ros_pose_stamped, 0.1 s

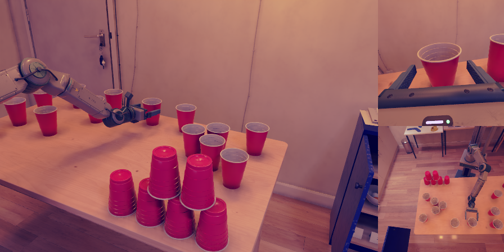R 880 226 88, 95 26 -14, 27 -96 0, 109. Base. Camera 133 -866 620, 62 66 -43, 74 -67 3
pose: {position: {x: 0.8799, y: 0.2258, z: 0.0885}, orientation: {x: -0.748, y: -0.100, z: -0.650, w: 0.089}}
gripper: {position: 0.1088}
base: {forward: 0.0000, left: 0.0000, turn_left: 0.000}

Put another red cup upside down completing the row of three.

pose: {position: {x: 0.9055, y: 0.2322, z: 0.0677}, orientation: {x: -0.748, y: -0.100, z: -0.650, w: 0.089}}
base: {forward: 0.0001, left: 0.0000, turn_left: 0.000}
